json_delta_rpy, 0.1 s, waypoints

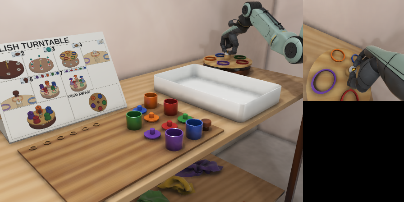R 673 -267 890, 1 0 -100, 90 -43 0, 10, tips 23 35 129, 24 75 130, 9 54 76, -13 52 68. Base. Camera -123 1044 1245, 67 -64 -38, -69 -72 -1

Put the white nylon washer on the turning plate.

{"arm": {"position": {"x": -0.2, "y": -0.4, "z": -2.0}, "rotation": {"roll": -0.1, "pitch": 0.4, "yaw": 0.3}, "grip": 0.10, "thumb": {"thumb_x": 0.0, "thumb_y": -1.0, "thumb_z": 0.0}, "index": {"index_x": 0.0, "index_y": 1.0, "index_z": 0.0}, "middle": {"middle_x": 0.0, "middle_y": 0.0, "middle_z": -0.1}, "ring": {"ring_x": 0.0, "ring_y": 0.1, "ring_z": 0.0}}, "base": {"forward": -0.3, "left": 0.0, "turn_left": 0.0}}
